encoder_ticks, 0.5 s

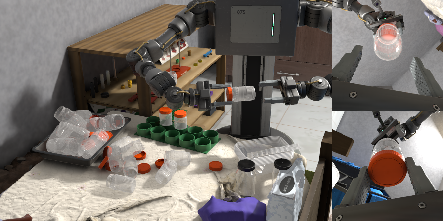R joints 59 40 -70 87 -34 55 99, 506 -89 267, -26 97 0, -60 -16 79, 55. L joints 76 45 -121 119 30 7 -94, 469 47 267, 26 -97 0, 89 24 -40, 76. Torso joints 497. Base. Camera 1983 2 923, -88 -20 -44, -20 98 -5
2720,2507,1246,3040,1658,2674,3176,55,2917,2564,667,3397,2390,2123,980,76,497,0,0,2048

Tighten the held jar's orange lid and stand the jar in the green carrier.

2766,2548,1167,3079,1716,2666,2922,45,2892,2589,711,3404,2352,2131,1449,76,497,0,0,2048
